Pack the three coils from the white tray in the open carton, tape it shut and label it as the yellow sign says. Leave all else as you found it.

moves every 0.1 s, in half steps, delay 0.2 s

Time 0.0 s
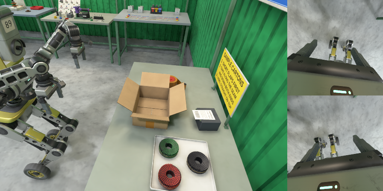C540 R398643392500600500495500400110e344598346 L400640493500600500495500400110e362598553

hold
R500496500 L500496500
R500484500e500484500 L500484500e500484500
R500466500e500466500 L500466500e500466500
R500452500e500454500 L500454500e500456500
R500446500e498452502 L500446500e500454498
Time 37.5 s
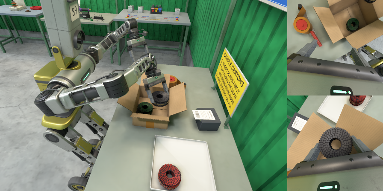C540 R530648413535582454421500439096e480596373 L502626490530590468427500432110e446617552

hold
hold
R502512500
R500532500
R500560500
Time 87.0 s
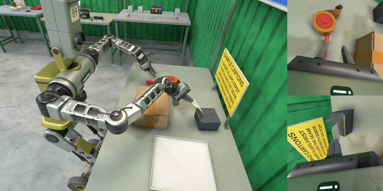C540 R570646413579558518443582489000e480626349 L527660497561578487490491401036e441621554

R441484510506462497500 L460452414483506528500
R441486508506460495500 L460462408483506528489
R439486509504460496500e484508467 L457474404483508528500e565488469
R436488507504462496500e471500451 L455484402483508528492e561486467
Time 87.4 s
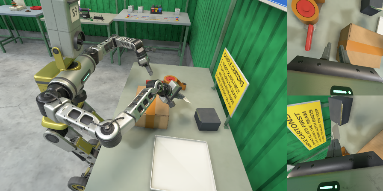C540 R559643415574555539449583478000e476627339 L520650481546586476488479403015e450621551

R434490507506462495500 L458496406483506528500
R434492505506462495500 L460504412485506526495
R432496507504462496500 L469506433488504519500
R430498506504462496500 L479504456491502511500
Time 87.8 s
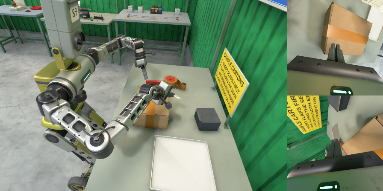C540 R545640416562551560460586468000e470628328 L510648460526589463490465407000e464619544

R428502506504460498500 L490502479494502505500
R426504506504460496500
R424508506504462496500
R422510504504462496500
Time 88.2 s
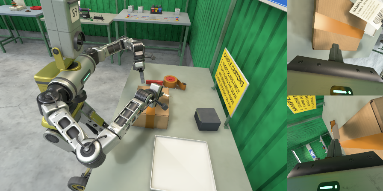C540 R530640417543548577473588461000e463631321 L506648452518589458491459409000e470620539

R422510502504460496500
R426510502504462496500e478520486
R436508503504468498500
R452506501502476498500
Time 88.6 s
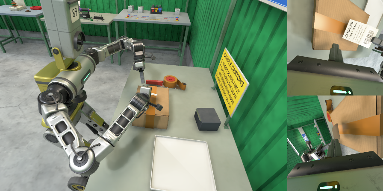C540 R513642418522544587488590458000e458637317 L506648452518589458491459409000e470620539

R474504501502486500500
hold
hold
hold
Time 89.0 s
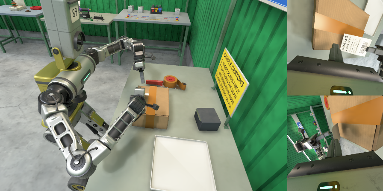C540 R504643418509542590495591458000e455640315 L506648452518589458491459409000e470620539

R494514501500498500500
R488528497 L500500496
R489540487 L500502482
R494546479 L498506462
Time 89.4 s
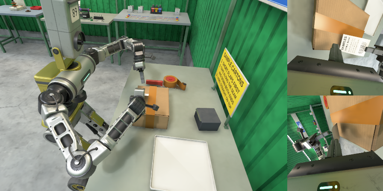C540 R503646418508542590496591458000e454642315 L506648452518589458491459409000e470620539

R495548476 L497510432
R498546480 L496516406
R498540484 L495518394e568494418
R499530490 L495522396
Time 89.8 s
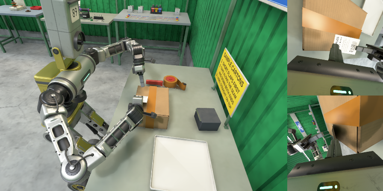C540 R502656414508542590496591458000e449646313 L506650438518589458490459409000e480620529

R500516496498498500500 L495534416
L494548440
L496546466
L498536486
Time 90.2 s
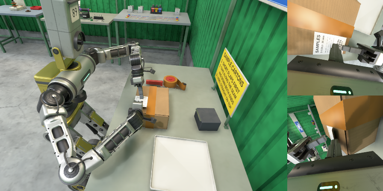C540 R502660413508542590496591458000e447648312 L505656422518589458491459409000e488620516

L501520510
L503508526
R500498498 L505508542
L505508550
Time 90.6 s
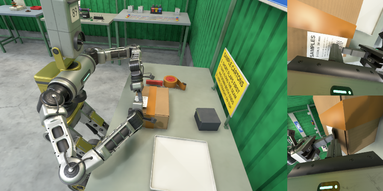C540 R502660413508542590496591458000e447647313 L505662420519588456490458410000e489624515

L505508550
L505508550
L505508548
R500498498500500500516 L504506540
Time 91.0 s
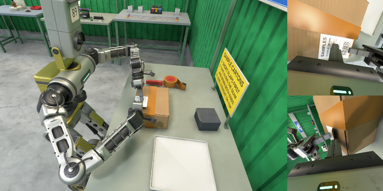C540 R502660413508542590496591458000e447647313 L506662428519588456490457410000e484625523

R500496498 L502496520e493488511
R500494496 L500482496
R498496484 L496474462
R497494468500500502509 L493476436
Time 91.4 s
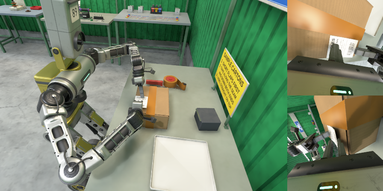C540 R502659413508542590496591458016e447647312 L506660432518589457491458410000e483623526

R491484451500504500500e465478472 L492484422
R483476435498510500521 L494494422
R473456433500516500500 L493508436
R467446437500522500518 L495520456
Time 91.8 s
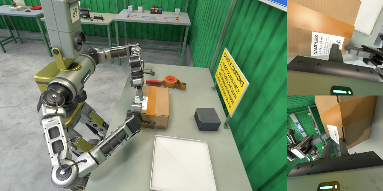C540 R501657405510542590495591458038e443645309 L505657419518589458491459409000e489621515

R466444445500522500500 L495528474
R469448451500520500507 L499528488
R476462462500516500500 L500518498
R485476475500510500500 L500506500
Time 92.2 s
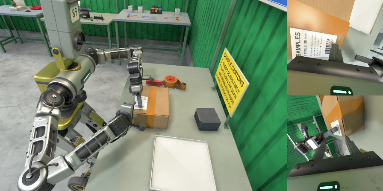C540 R493644390525543587488591459070e423633299 L504662410518589458491459409000e493623505

R495490488
hold
hold
L500490504
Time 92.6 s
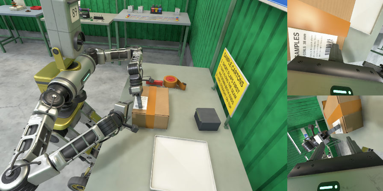C540 R491641387529543586486590460070e418629297 L504662410519589458491459409000e493623505

L501470510500500502511
Re500502500 L498446534e489468529
L493436561500500500517
L485444584
R500500500500502500500 L482458596500500500518
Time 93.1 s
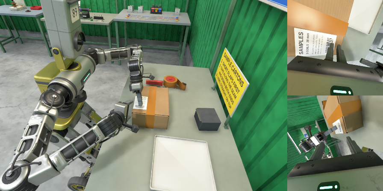C540 R491641387529542586486591460070e418630297 L504656414518589458491459409011e492620508

L481464603
L481466605502500500517
L481466601
L482468594500500502507
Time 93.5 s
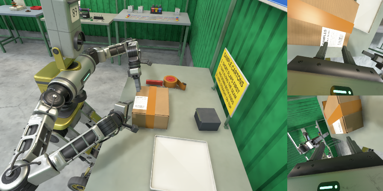C540 R491641387529542586486591460070e418629297 L500645436518589457491458410060e479617530

L486476574
L491484549
L496494523502502500500
L499498506
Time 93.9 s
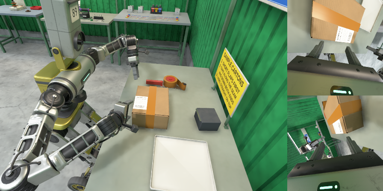C540 R491641387529542586486591460070e418629297 L496639454518589457491458410070e466617542

hold
L500500500
hold
hold
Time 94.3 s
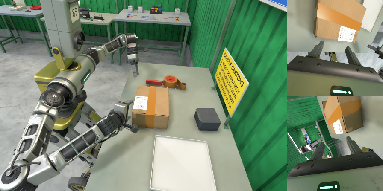C540 R491641387529542586486591460070e418629297 L496638456518589458490459409070e466617542

hold
hold
hold
hold
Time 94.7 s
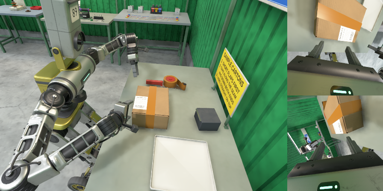C540 R491641387529542586486591460070e418629297 L496638456518589458490459409070e465617542

hold
hold
hold
hold
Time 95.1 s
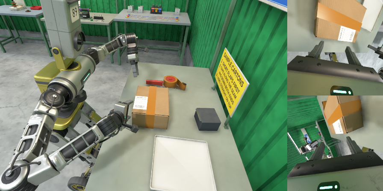C540 R491641387529542586486591460070e418629297 L496638456518589458490459409070e465617542

done
